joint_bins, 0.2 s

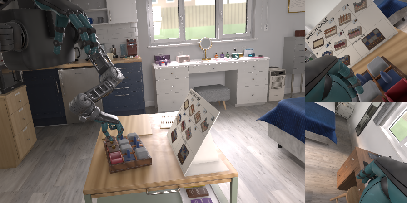R joints 76 66 -49 89 -108 83 -163, 598 -448 556, 0 0 -100, 100 0 0, 96, tips 15 -12 123, 21 106 124, 4 106 125, -13 107 122. L joints 38 -1 -87 83 0 -113 112, 398 -50 122, 4 16 -99, -79 -60 -13, 15, tips 15 -32 124, 24 -61 126, 7 -63 125, -10 -40 65. Torso joints 518. Base. Camera 1032 -936 590, -42 87 -28, 91 41 -7

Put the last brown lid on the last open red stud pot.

128 129 128 129 128 128 128 255 128 128 128 128 128 128 128 128 128 128 128 128 104 155 140 167 103 123 117 59 128 128 128 128 127 127 128 128 128 128 128 128 128 128 128 128
